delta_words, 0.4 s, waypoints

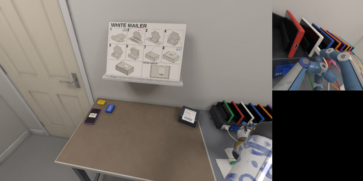R 696 611 471, 71 0 71, 71 0 -71, 20, tips 0 28 99, 10 9 145, -10 8 144. Base. Camera 720, 0 60 80, 100 0 0

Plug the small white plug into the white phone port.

R down 1 away 2 tipaway 0 open 7t500500501i506501500m496502500 B500500500
